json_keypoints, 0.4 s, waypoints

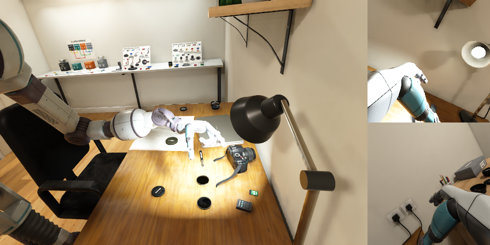R 459 -578 916, 88 32 -35, 39 -90 17, 119, tips 21 -14 152, 30 130 154, 6 130 155. L 701 115 911, 19 -87 -46, -98 -14 -14, 79, tips 21 11 153, 22 -121 154, 8 -54 93. Base. Camera 571 -462 1348, 7 88 -47, 99 -13 -9
{"right": {"points": [353.6, -615.7, 958.3, 432.0, -514.8, 904.4, 486.7, -640.4, 928.1], "thumb": [21.3, -13.6, 151.9], "index": [29.9, 129.6, 153.6], "middle": [5.7, 130.3, 154.5]}, "left": {"points": [677.6, 219.1, 965.5, 652.1, 107.9, 903.6, 748.9, 121.8, 917.8], "thumb": [21.5, 11.4, 152.5], "index": [21.7, -121.4, 154.4], "middle": [8.1, -54.4, 92.8]}, "base": [0.0, 0.0, 0.000]}

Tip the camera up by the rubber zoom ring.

{"right": {"points": [354.1, -615.8, 958.2, 432.4, -514.9, 904.3, 487.1, -640.5, 927.9], "index": [30.0, 129.5, 153.6]}, "left": {"points": [726.2, 179.6, 972.1, 695.9, 93.8, 884.7, 770.3, 83.9, 902.9], "thumb": [21.6, -5.4, 153.6], "index": [21.7, -109.7, 154.7], "middle": [8.1, -54.3, 92.6]}, "base": [0.0, -0.1, 0.000]}
